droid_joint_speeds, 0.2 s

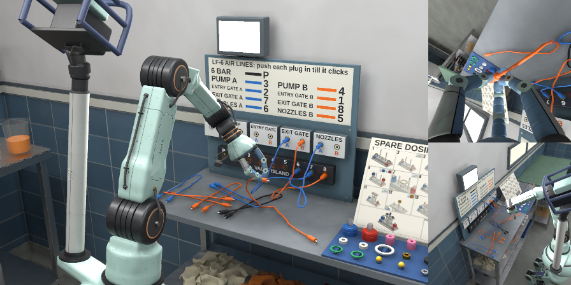R joints -17 9 109 -47 60 23, 450 -16 1036, 21 -56 -80, 93 37 -1, 4, tips 0 -20 144, 2 3 146, -7 1 147. Torso joints 230. Base. Camera -728 -995 1677, 67 67 -32, 70 -71 -3

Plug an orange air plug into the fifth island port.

[-0.53, -0.16, 0.27, -0.40, -0.23, -0.30, 0.70, 0.000, 0.000, 0.000, 0.000, 0.000, 0.000, 0.000, 0.000, 0.000, 0.000, 0.000, 0.000, 0.00]
